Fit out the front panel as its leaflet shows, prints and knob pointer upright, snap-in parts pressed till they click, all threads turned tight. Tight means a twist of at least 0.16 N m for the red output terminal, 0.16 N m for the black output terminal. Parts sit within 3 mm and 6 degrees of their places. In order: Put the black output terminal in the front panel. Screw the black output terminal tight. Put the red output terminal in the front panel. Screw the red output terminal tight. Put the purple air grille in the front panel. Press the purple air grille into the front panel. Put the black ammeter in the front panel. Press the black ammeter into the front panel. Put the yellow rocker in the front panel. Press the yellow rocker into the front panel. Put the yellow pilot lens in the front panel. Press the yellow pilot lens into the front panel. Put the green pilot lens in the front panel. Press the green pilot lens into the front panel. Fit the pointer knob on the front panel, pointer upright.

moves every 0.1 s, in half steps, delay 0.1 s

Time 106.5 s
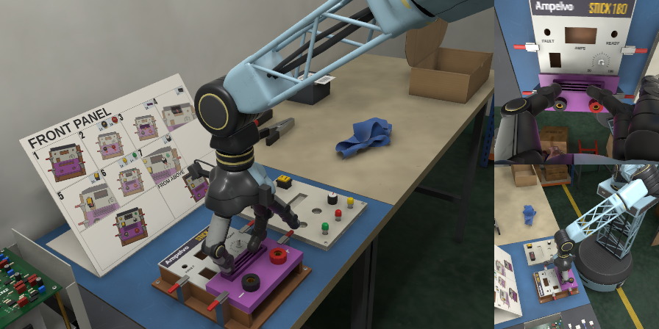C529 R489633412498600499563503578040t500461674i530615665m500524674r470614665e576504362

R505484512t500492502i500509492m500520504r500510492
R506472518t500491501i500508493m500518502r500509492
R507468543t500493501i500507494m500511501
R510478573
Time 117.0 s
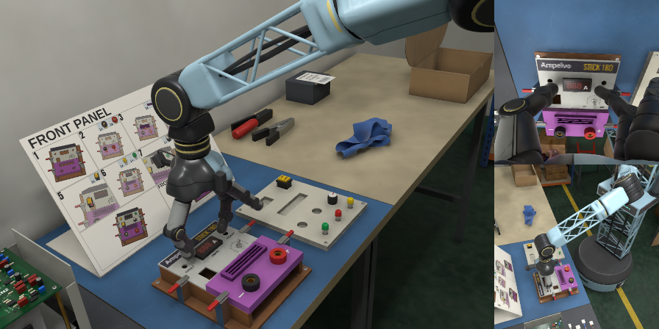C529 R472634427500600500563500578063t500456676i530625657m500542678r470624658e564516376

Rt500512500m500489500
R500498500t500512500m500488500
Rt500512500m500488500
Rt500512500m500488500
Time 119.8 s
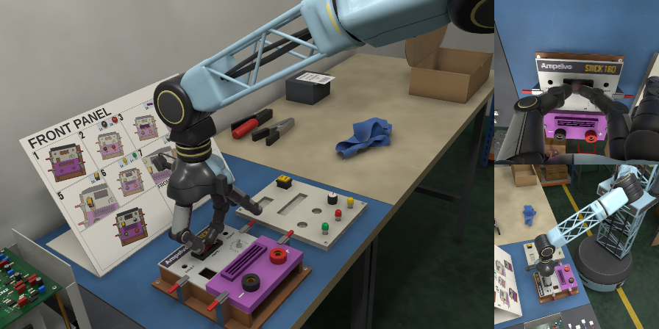C529 R472635427499600499562501578018t500477675i530623658m500518677r470622659e564517377

R506470510t500482503m500515502r500503497
R520466534t500495500m500506500r500503497
R538470562t500503499m500501500r500503497
R552484586t500507499e504466526
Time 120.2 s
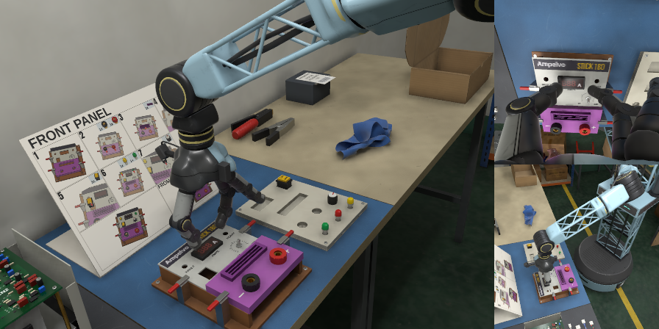C529 R474630431499600500562500578045t500462677i530625657m500531678r470621661e565514377

R560492596m500498500e502470532
R562498601r500503497e499476537
R564500604
R564500604r500503497
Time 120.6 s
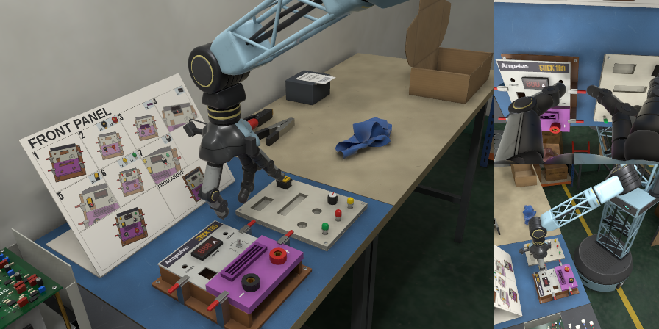C529 R486629451499600500562500578038t500468676i530625657m500529678r470619662e566507383

R562500601r500506494
R562500601
R562500601e495488550
R562500603
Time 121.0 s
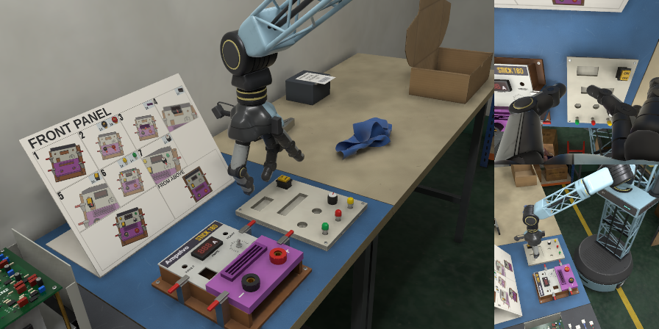C529 R499629471499600500562501578037t500468676i530625657m500529678r470619662e566502394

R561506601
R555518589
R545528572
R526534542
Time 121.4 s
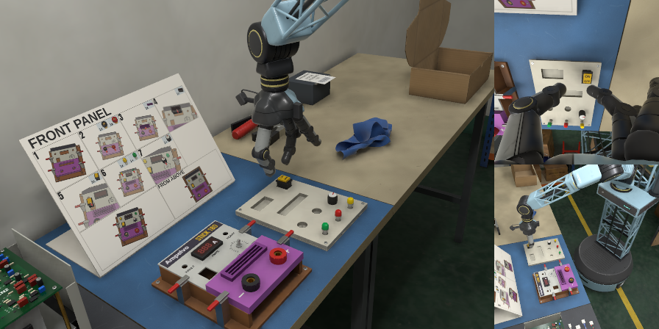C529 R512632491500600500562500578037t500469676i530625657m500529678r470619662e564501409

R512532518e489522510
R501522502e490520497
Re495510495
R500500500
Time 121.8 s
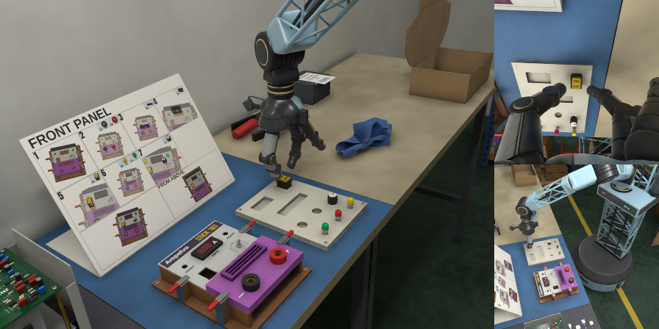C529 R513636493500600500562500578037t500469676i530625657m500529678r470619662e563504410

hold
hold
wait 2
R500508500
R500516500
